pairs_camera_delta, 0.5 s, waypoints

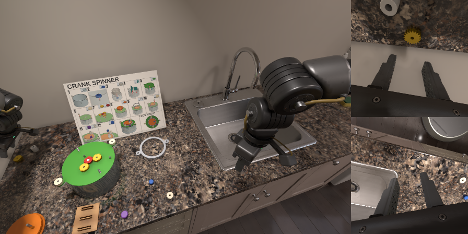R 206 141 513, 0 72 69, -71 49 -51, 35. L -715 142 713, -49 68 55, 13 68 -72, 44. Base. Camera 668, 0 -72 -69

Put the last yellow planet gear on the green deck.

R: position x=+0 y=+0 z=+0 | L: position x=+1 y=+39 z=+39 rotation rx=+0.2 ry=+0.0 rz=+0.1 | base forward=+0 left=+0 turn_left=+0.0
